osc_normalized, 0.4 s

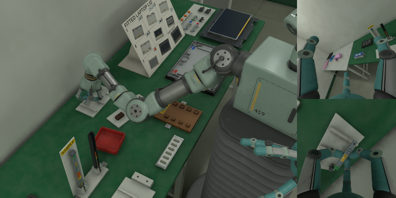R 236 -750 792, 7 -23 -97, 28 -93 24, 12, tips 0 -18 132, 12 7 131, -9 7 132. L 431 53 1255, 61 -79 -11, -78 -56 -28, 142, tips 0 82 147, 71 -41 147, -71 -41 147. Base. Camera 894 127 1881, -54 -44 -72, -63 78 0

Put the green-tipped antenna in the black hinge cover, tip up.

[0.000, 0.004, 0.018, 0.001, 0.001, 0.007, 1.00, 0.000, 0.000, 0.000, 0.000, 0.000, 0.000, 0.000, 0.000, 0.000, 0.000, 0.000, 0.000, 0.000, 0.000, 0.000, -1.00, 0.000, 0.000, 0.000, 0.000, 0.000, 0.000, 0.000, 0.000, 0.000, 0.000, 0.000, 0.000]
